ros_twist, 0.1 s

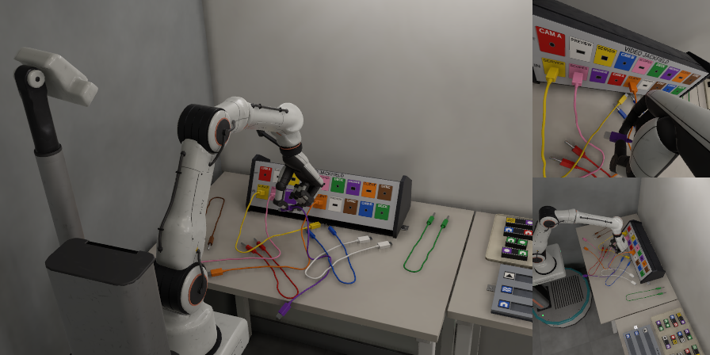R 603 -56 114, -49 19 -85, 69 -51 -51, 1, tips 24 51 153, 25 82 157, 9 64 89, -14 61 80, -31 59 72. Base. Camera -919 -698 1178, 79 36 -50, 38 -92 -7

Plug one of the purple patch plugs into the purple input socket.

twist: {linear: {x: 0.116, y: 0.088, z: 0.008}, angular: {x: -0.54, y: -0.26, z: -1.17}}
gripper: {position: 0.000}
thumb: {thumb_x: 0.000, thumb_y: 0.000, thumb_z: 0.000}
index: {index_x: 0.000, index_y: 0.000, index_z: 0.000}
middle: {middle_x: 0.000, middle_y: 0.000, middle_z: 0.000}
ring: {ring_x: 0.000, ring_y: 0.000, ring_z: 0.000}
little: {little_x: 0.000, little_y: 0.000, little_z: 0.000}
cmd_vel: {linear: {x: 0.000, y: 0.000}, angular: {z: 0.00}}
